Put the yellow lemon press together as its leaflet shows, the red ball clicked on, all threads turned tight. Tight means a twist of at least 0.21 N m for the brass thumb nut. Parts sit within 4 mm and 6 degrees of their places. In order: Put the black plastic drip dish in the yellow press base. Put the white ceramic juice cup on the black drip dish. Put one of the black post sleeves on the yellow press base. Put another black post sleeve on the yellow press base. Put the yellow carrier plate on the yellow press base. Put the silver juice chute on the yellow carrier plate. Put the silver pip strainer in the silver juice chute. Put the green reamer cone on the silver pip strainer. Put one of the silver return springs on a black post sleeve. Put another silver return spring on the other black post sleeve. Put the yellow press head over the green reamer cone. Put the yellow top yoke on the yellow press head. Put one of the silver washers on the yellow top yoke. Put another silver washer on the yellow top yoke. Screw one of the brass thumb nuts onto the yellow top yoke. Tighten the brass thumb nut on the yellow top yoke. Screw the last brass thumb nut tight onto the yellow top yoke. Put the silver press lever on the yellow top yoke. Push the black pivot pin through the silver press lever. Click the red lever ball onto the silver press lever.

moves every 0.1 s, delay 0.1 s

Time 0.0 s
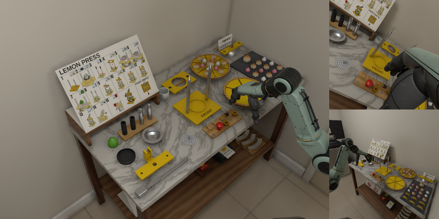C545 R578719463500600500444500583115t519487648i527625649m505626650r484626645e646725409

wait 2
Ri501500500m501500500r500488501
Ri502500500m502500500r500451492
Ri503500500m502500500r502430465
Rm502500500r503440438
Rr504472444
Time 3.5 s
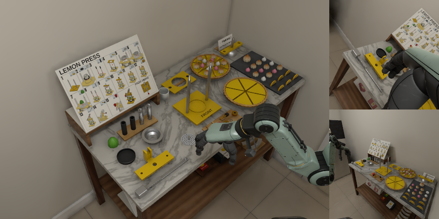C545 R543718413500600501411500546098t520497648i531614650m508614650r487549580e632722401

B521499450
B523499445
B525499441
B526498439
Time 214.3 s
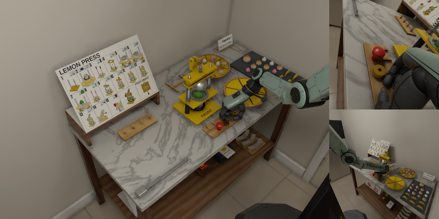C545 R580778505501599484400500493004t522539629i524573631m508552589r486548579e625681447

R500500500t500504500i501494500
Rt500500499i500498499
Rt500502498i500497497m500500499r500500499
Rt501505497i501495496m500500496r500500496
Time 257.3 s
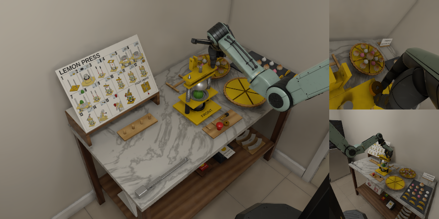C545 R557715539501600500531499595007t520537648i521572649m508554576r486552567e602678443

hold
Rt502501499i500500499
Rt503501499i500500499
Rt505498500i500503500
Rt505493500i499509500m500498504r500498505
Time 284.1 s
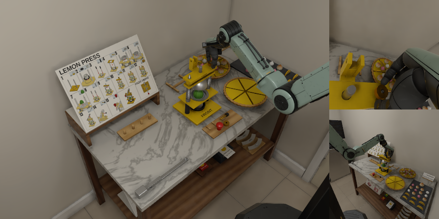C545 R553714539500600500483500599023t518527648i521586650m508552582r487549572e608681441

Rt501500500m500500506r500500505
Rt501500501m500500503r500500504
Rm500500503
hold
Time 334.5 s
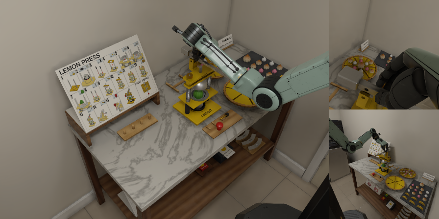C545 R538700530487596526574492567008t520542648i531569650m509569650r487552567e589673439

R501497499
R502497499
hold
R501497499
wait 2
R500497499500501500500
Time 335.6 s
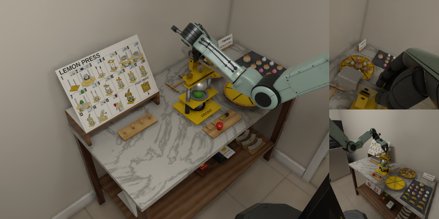C545 R538701530489596526576491565008t520542648i531569650m509569650r487552567e588673440

R501502499
R501503499
R501503499
R500502499
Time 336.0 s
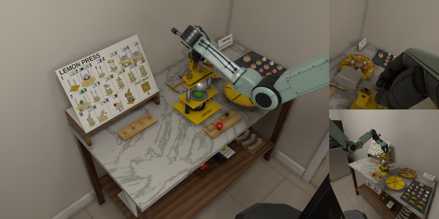C545 R538703530489596526576491565008t520542648i531569650m509569650r487552567e588673439

R500501499
R501501499
R501501499
R501501499
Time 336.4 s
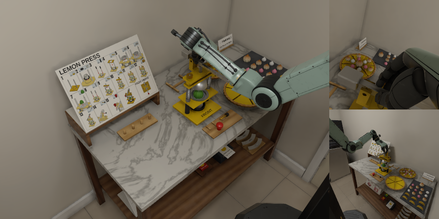C545 R538705530489596526576491565008t520542648i531569650m509569650r487552567e588673439

R501501499
R501501499
hold
hold
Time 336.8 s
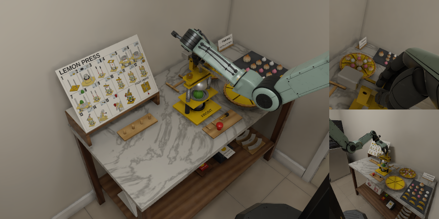C545 R538706530489596526576491565008t520542648i531569650m509569650r487552567e589674439

hold
R500499499t503518494i498490497m498491496
Rt500503499i500498499m500498499
Rt500499500i500501500m501500500
Rm501501500
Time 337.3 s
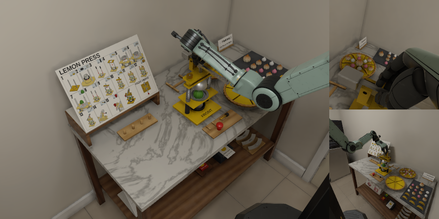C545 R538706530489596526576491565010t520541649i531570650m509570650r487552567e589673439

Rt500500499i500501500m500501500
Rt500500499
Rt500497499i500504499m500504499
Rt500493500i499508499m499508499r500498505
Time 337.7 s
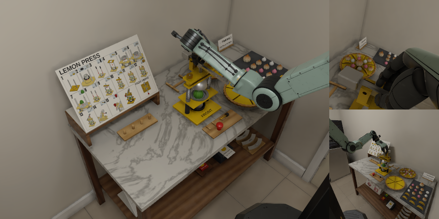C545 R538706530489596526576491565013t520540648i531572650m510572650r487552567e589673439

Rt500494501i499507500r500498506
Ri500503501m499504501r500499506
Rr500499507
Ri500499500r500499506
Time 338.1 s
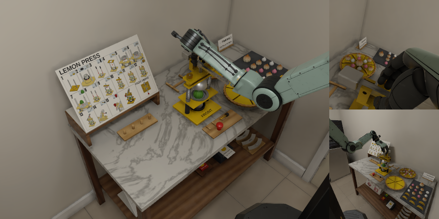C545 R538706530489596526576491565026t520533649i531579650m509579650r487550573e589674439

Rt500501500r500498505
hold
hold
R500495500
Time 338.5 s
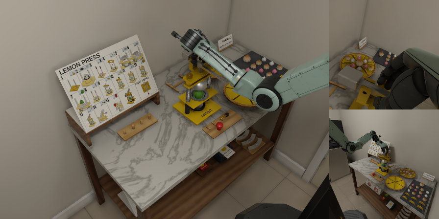C545 R538706530489596526576491565025t520534649i531578650m509579650r487548579e589674439

R500488500
R500481500
R500477500
R500480500
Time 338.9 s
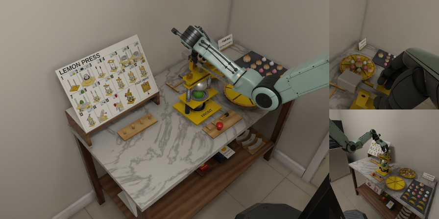C545 R538700530489596526576491565025t520534649i531578650m509579650r487548579e587672440

R500485500
hold
R500498500
hold
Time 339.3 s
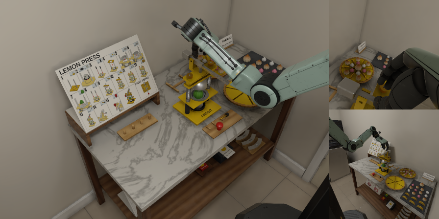C545 R538695530489596526576492565025t520534649i531578650m509579650r487548579e587672440

hold
Rt499499501i500503501m499499499
Rt499489502i499514503m499490493
Rt499472503i495530503m498475471
Rt501464500i492534499m499474452
Rt501465497i493531496m500486455
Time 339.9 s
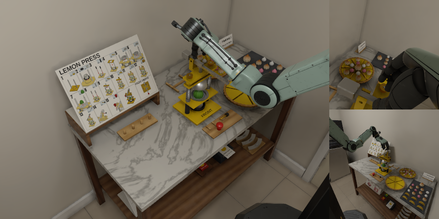C545 R538695530489596526576491565045t519516652i528600654m507559631r487548579e587672440

Rt500478495i493519495m501499471
Rt500488497m501501487
Ri498502499m501500494
hold
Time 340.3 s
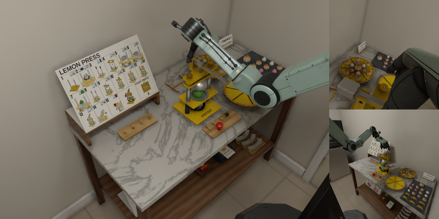C545 R538695530489596526576491565081t520487647i520622649m508552591r487548579e587672440

R501500499t500508502i500497501m500500499
R505501495500498499500t500512502i500493501
R511503489499495498500t500514501i500490501
R518506481499490498500t500511500i500490500
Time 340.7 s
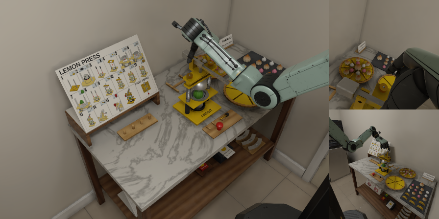C545 R539695529489596525574491566069t520496649i520617651m508552590r487548579e589674438

R526509474499487498500t500509499i500491499
R532511468498485498500t499509500i499491500
R534511466498483497500t500508497i500490495
R534513466498482497500t500510490i500489489
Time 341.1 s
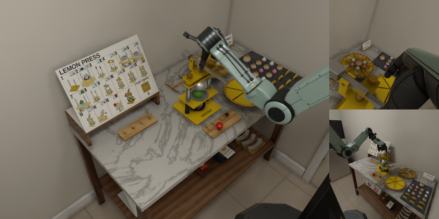C545 R553700514487597520555490583048t519510648i519602649m508552590r487548579e606686425

R533515467498482497500t502511484i502490484
R531516471498482497500t501508485i502491485
R528518476499482497500t501506489i502492491
R525522480499483497500t501506495i502491497
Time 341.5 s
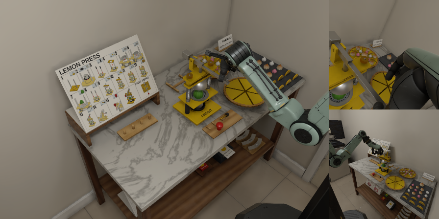C545 R566707501487598514530490595029t521522631i522588631m508552590r487548579e625692410

R522525484499483497500t501509497i501494499
R519527489499482497500t501510499i501495500
R516529494499482497500i500496500
R513532498500482497500t500497500i500495499
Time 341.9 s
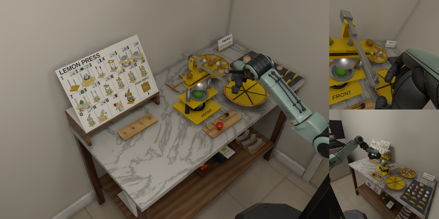C545 R575719496489599509502491600015t522532629i523581631m508552590r487548579e637693398

R510535502500482497500i500499500
R508538507500483497500t500499500i500499500
R505540512501483497500t500503500i500501500
R501543517501482497500t500505500
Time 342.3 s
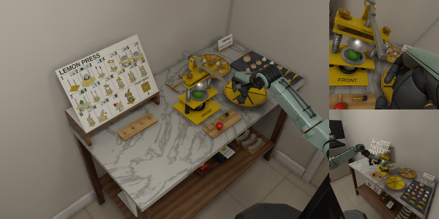C545 R579733497491599506478492597017t522529629i523579630m508552590r487548579e639692393

R499545520501482497500t500503499i500497499m500500499
R498546522501483497500t501508497i502491497m500500497r500501497
R497545522501483498500t500501500i500500501m500501500r500500501
R497540521501485498500m500500501r500500501
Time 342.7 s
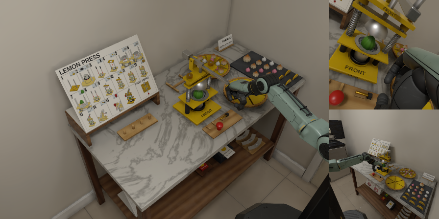C545 R578753506494600505452493588008t523536627i524574629m508552588r487549578e634693402

R498534518501487498500i499505502m500500502
R498524512501491499500
R499514507501495499500
R499506503
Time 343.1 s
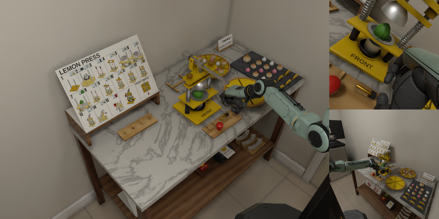C545 R578766513496600505437493578013t522534628i523579631m508552590r487548580e631692410

R500502501500499500500
hold
hold
hold
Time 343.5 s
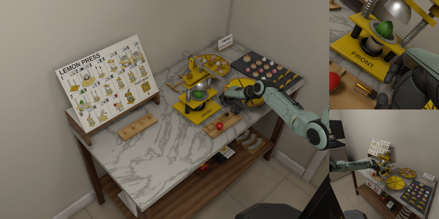C545 R578767513496600505437493577013t522534628i523579631m508552590r487548580e631692411

hold
R499500500
hold
R499500500
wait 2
R500507500
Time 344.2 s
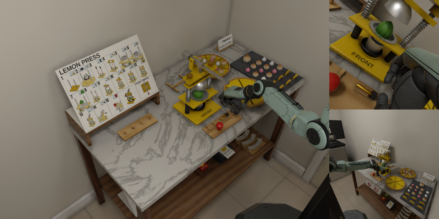C545 R577767513496600505437493577013t522534628i523579631m508552590r487548580e631692411

R500514500
R500518500
R500520500
R500519499
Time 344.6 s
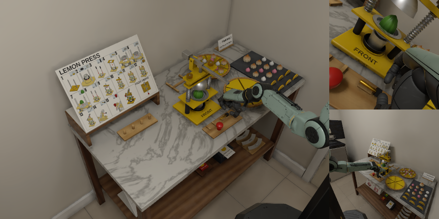C545 R577774513496600505437494577013t522534628i523579631m508552590r487548580e630692413

R500514499
R500507500
hold
hold
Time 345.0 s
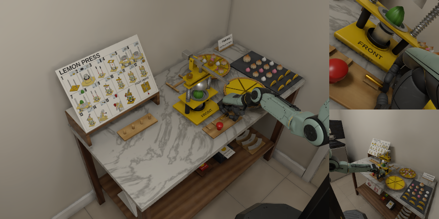C545 R577778513496600505437493577013t522534628i523579631m508552590r487548580e630692415

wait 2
R500501500
hold
R500501500
Rt500501500i500498499
Rt500505500i500495500
hold
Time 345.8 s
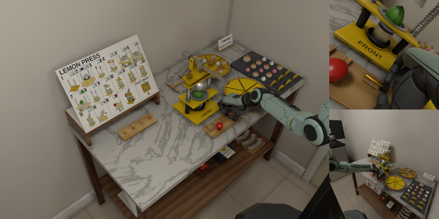C545 R577778513496600505437493577012t522534628i523578630m508552590r487548580e630692415

Ri501495500
Rt500500501i500499500
R500501500t500499499i500497498m500500499r500500499
Rt501502498i501495497m500500496r500500497
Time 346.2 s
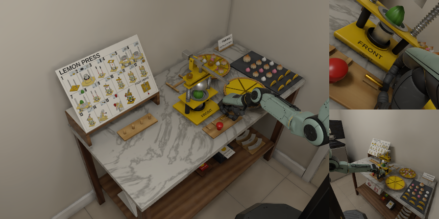C545 R577779513496600505437493577007t522537629i524574631m508552590r487548580e630692415

Rt500505497i501493496r500500496
R500501500t501505498i501495498m500500496
Rt501506498i501494498m500500496r500500497
R500501500m500500496r500500497
